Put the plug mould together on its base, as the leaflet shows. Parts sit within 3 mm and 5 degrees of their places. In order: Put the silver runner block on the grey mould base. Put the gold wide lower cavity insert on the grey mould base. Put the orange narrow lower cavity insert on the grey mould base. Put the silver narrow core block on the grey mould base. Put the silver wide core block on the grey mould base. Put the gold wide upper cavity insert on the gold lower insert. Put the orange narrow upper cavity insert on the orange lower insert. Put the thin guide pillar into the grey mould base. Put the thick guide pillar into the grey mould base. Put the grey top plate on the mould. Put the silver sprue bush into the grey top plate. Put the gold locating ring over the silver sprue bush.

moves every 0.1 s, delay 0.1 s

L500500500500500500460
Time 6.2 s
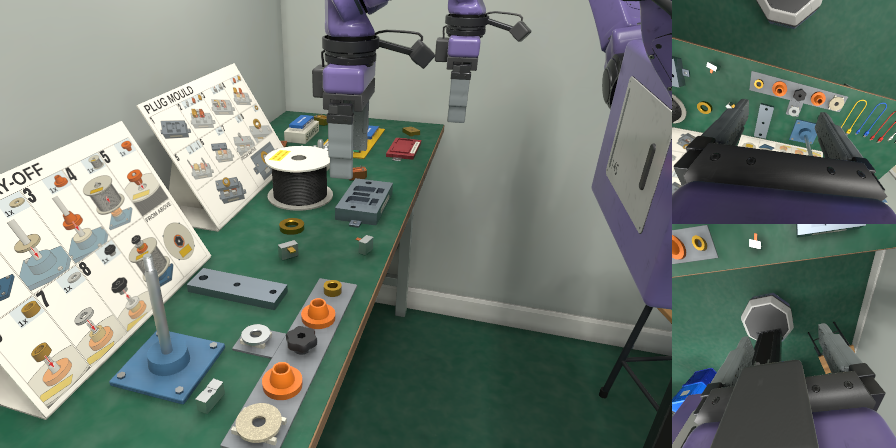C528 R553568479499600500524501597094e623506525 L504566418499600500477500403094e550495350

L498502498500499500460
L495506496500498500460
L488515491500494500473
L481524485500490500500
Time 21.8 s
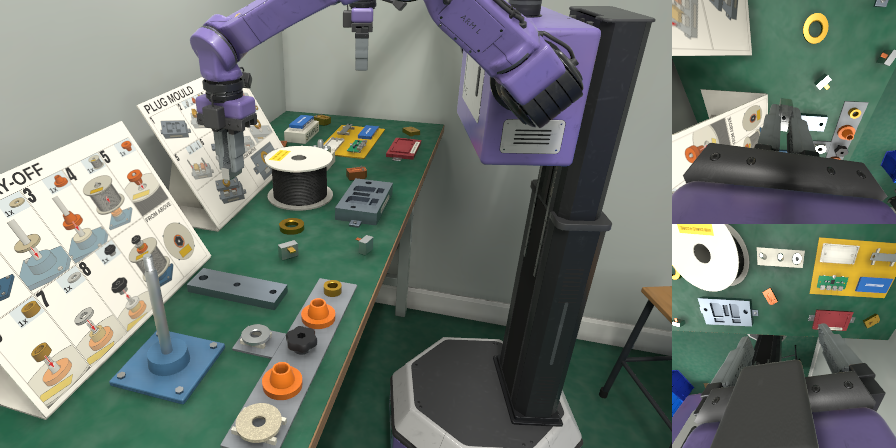C528 R515568580499600499507501600094e577505636 L453593478499600499589500454015e524505451

L551521542500535499500e509490500
L551522542500536500500
L551522542500538500500
L551520542501538500500
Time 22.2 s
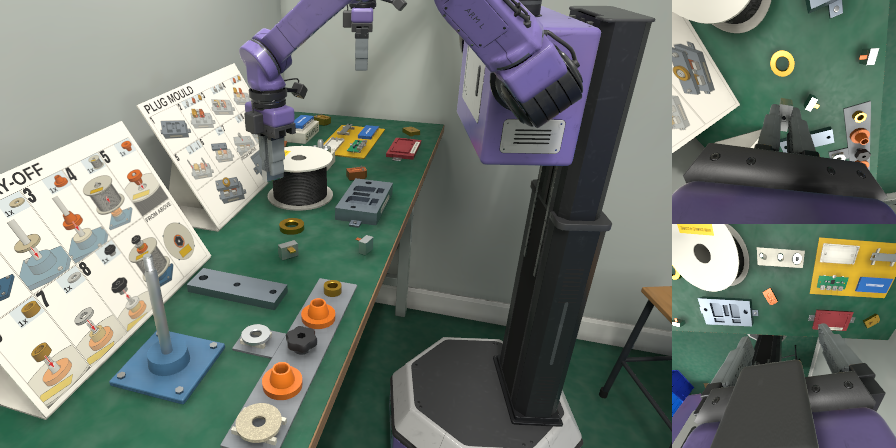C528 R515568580499600499507501600094e577505637 L470601492499600499563500423015e528500452

L550520542501538499500
L550521542500538499500e497502513
L551523542500537499500e495505517
L552523542500535500500e495505521
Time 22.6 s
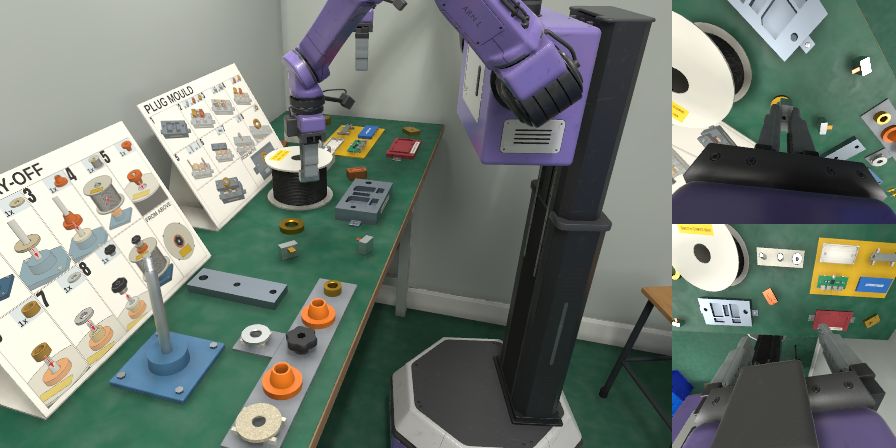C528 R515568580499600499507501600094e577505637 L487608506500600499523499403015e528499455

L552522542500532500500
L550522542500529500500
L547522540501524500500
L541522535501520499500
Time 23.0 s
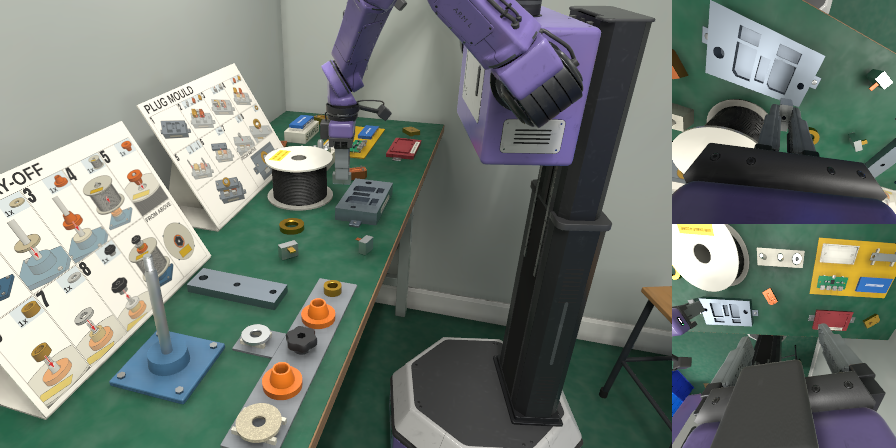C528 R515568580499600499507501600094e577505636 L505616520499600499486499401015e527501464

L529521524501513499500
L516519512500508500500
L506512504
hold
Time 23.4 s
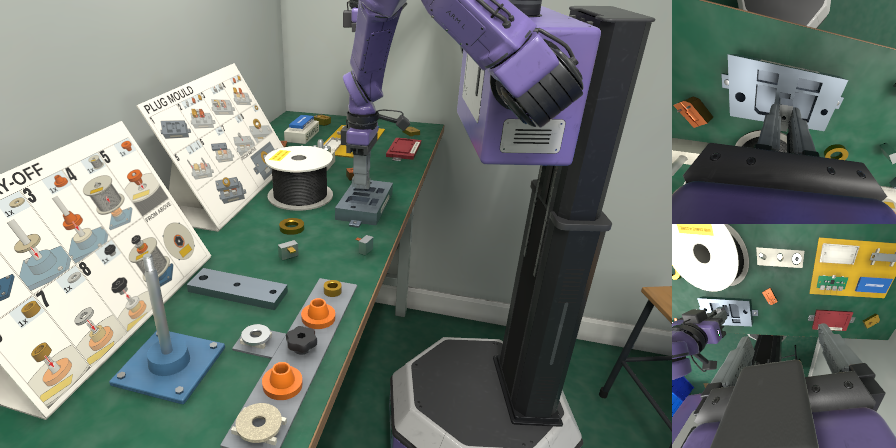C528 R515568580499600499507501600094e577505636 L514623528499600499471499404015e527504474

hold
L500500500
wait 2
L500502500
L499504500500501500500
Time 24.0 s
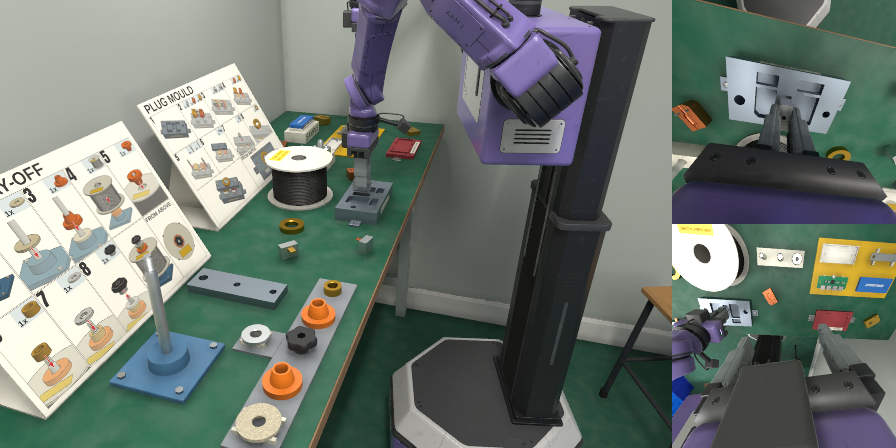C528 R515568580499600499507501600094e577505637 L514624528499600500470499404015e527504476

L499507500
L499508501e495507501
L500509501
L500510500
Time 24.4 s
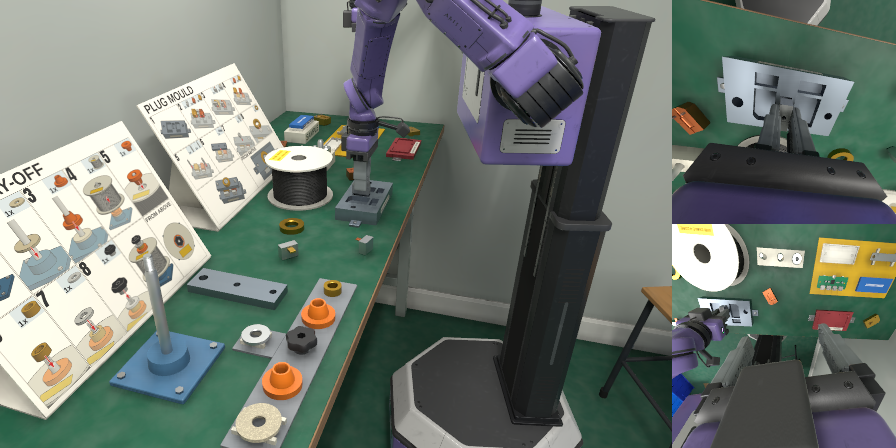C528 R515568580499600499507501600094e577505637 L514626528499600499470499405015e526506477

L500509500
L500509500
hold
hold
